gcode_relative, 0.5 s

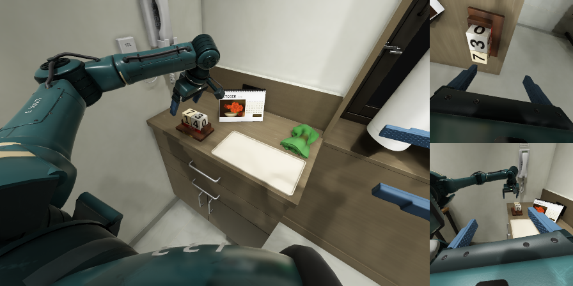R 357 -120 279, 16 99 -7, 97 -14 18, 110. L 510 360 169, 9 48 -87, -98 18 0, 100. Base. Head 27 43. Camera 103 37 455, 66 33 -68, 45 -89 0

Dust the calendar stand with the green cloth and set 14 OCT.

T2 G91 G1 X-39.6 Y-9.3 Z19.6
